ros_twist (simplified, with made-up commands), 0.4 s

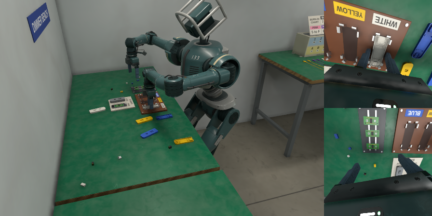R 326 -352 935, 1 -1 -100, 0 100 -1, 110. L 343 -75 827, 1 0 -100, 25 97 0, 43. Base. Camera 906 1101 1560, -41 -76 -50, -87 49 -2

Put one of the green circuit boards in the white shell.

right_twist: {linear: {x: -0.029, y: -0.022, z: -0.034}, angular: {x: 0.02, y: 0.00, z: -1.04}}
right_gripper: {position: 0.057}
left_twist: {linear: {x: 0.062, y: 0.071, z: 0.137}, angular: {x: 0.00, y: 0.00, z: 0.04}}
left_gripper: {position: 0.043}
cmd_vel: {linear: {x: 0.000, y: 0.000}, angular: {z: 0.000}}
